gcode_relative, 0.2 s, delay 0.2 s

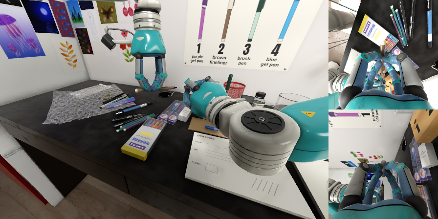R 502 -27 138, 94 34 1, -23 67 -71, 9, tips 0 -10 121, 12 0 123, 0 12 122, -10 0 121. L 466 85 146, -10 -2 -100, 42 91 -6, 7, tips 0 9 120, 11 0 121, 0 -11 121, -10 0 121. Camera 167 11 252, 86 11 -50, 12 -99 0

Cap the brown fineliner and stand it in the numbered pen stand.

T1 G91 G1 X0.0 Y0.0 Z0.0 A0.0 B0.0 C0.0 S0.0
T1 M100 (thumb) 0.0 -0.1 1.1
T1 M100 (middle) 0.0 0.0 -1.0
T2 G91 G1 X4.6 Y-10.6 Z-0.7 A0.0 B0.0 C0.0 S0.0
